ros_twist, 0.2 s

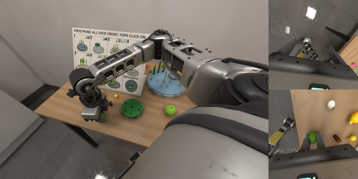R 347 -68 17, 0 1 -100, 75 -66 0, 20. L 379 310 133, 0 0 -100, 70 -71 0, 110. Base. Head -40 47. Camera 102 -51 404, 53 -44 -73, -64 -77 0

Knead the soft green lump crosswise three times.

right_twist: {linear: {x: 0.000, y: 0.000, z: 0.000}, angular: {x: 0.00, y: 0.00, z: 0.00}}
right_gripper: {position: 0.031}
left_twist: {linear: {x: 0.000, y: 0.000, z: 0.000}, angular: {x: 0.00, y: 0.00, z: 0.00}}
left_gripper: {position: 0.110}
cmd_vel: {linear: {x: 0.000, y: 0.000}, angular: {z: 0.00}}
head: {pan: 0.00, tilt: 0.00}
